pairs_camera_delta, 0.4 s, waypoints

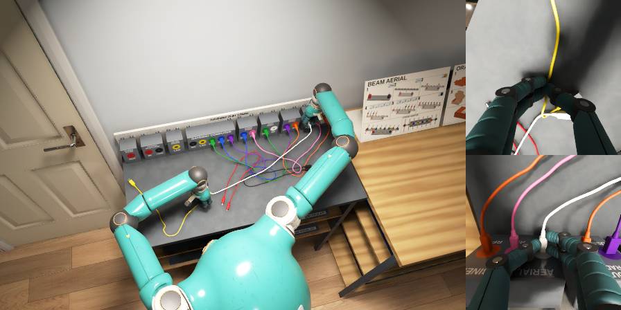R 359 -147 1642, -3 48 88, -95 25 -17, 5, tips 0 -11 144, 12 11 147, -12 10 146. L -131 199 1473, -1 52 85, -77 -55 33, 0, tips 0 8 146, 12 -4 147, -12 -5 147. Base. Camera 1384, 2 -53 -85

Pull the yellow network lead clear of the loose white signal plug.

R: position x=-4 y=-6 z=+4 rotation rx=+0.9 ry=-0.4 rz=+0.0 grip=-5 thumb thumb_x=+0 thumb_y=+29 thumb_z=-18 index index_x=+0 index_y=-27 index_z=-14 middle middle_x=+0 middle_y=-23 middle_z=-12 | L: position x=-61 y=-1 z=-5 rotation rx=-0.2 ry=+0.8 rz=+1.1 thumb thumb_x=+0 thumb_y=-15 thumb_z=-7 index index_x=+0 index_y=+11 index_z=-5 middle middle_x=+0 middle_y=+11 middle_z=-5 | base forward=+0 left=+0 turn_left=+0.0
